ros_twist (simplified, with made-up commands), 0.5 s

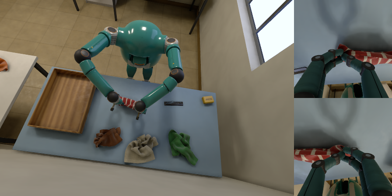R 509 -106 76, -20 3 -98, -19 -98 0, 0, tips 0 -3 142, 12 7 145, -12 2 144. L 546 75 73, -19 3 -98, -19 -98 1, 0, tips 0 4 142, 12 -7 145, -12 -6 145. Base. Camera 864 63 1117, -38 5 -92, -12 99 10

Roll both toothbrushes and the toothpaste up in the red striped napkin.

right_twist: {linear: {x: 0.052, y: -0.009, z: -0.066}, angular: {x: 0.00, y: 0.03, z: 0.00}}
right_gripper: {position: 0.000}
right_thumb: {thumb_x: 0.000, thumb_y: 0.000, thumb_z: 0.000}
right_index: {index_x: 0.000, index_y: 0.000, index_z: 0.000}
right_middle: {middle_x: 0.000, middle_y: 0.000, middle_z: 0.000}
left_twist: {linear: {x: 0.053, y: -0.009, z: -0.065}, angular: {x: 0.00, y: 0.02, z: -0.02}}
left_gripper: {position: 0.000}
left_thumb: {thumb_x: 0.000, thumb_y: 0.000, thumb_z: 0.000}
left_index: {index_x: 0.000, index_y: 0.000, index_z: 0.000}
left_middle: {middle_x: 0.000, middle_y: 0.000, middle_z: 0.000}
cmd_vel: {linear: {x: 0.000, y: 0.000}, angular: {z: 0.000}}
